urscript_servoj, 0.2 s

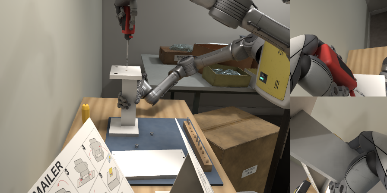R joints 48 46 -70 81 23 25 130, 716 -63 155, -16 99 -4, 99 16 -1, 22, tips 15 28 131, 25 71 132, 7 60 133, -10 68 128. L joints 113 24 -69 49 114 -73 -7, 739 -99 478, -7 -4 -100, -49 87 0, 35, tips 14 -24 134, 27 -75 135, 7 -76 136, -11 -47 60. Torso joints 682. Base. Camera 805 1023 590, -13 -93 -35, -99 12 6
servoj([0.8459, 0.8032, -1.2144, 1.4120, 0.3939, 0.4295, 2.2742]) # right
rq_move(201) # right
set_thumb([0.015, 0.028, 0.131]) # right
set_index([0.025, 0.071, 0.132]) # right
set_middle([0.007, 0.060, 0.133]) # right
set_ring([-0.010, 0.068, 0.128]) # right
servoj([1.9662, 0.4244, -1.2030, 0.8489, 1.9915, -1.2701, -0.1185]) # left
rq_move(168) # left
set_thumb([0.014, -0.024, 0.134]) # left
set_index([0.027, -0.075, 0.135]) # left
set_middle([0.007, -0.076, 0.136]) # left
set_ring([-0.011, -0.047, 0.060]) # left
set_torso([0.682])
set_base([0.000, 0.000, 0.0000])

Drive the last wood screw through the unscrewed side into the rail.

servoj([0.8427, 0.8008, -1.2133, 1.4089, 0.3943, 0.4317, 2.2712]) # right
rq_move(239) # right
set_thumb([0.008, 0.066, 0.116]) # right
set_index([0.024, 0.058, 0.130]) # right
set_middle([0.006, 0.055, 0.131]) # right
set_ring([-0.010, 0.064, 0.127]) # right
servoj([1.9663, 0.4262, -1.2023, 0.8496, 1.9919, -1.2713, -0.1192]) # left
rq_move(204) # left
set_thumb([0.020, -0.070, 0.114]) # left
set_index([0.023, -0.051, 0.126]) # left
set_middle([0.005, -0.050, 0.124]) # left
set_base([0.000, 0.000, -0.0002])
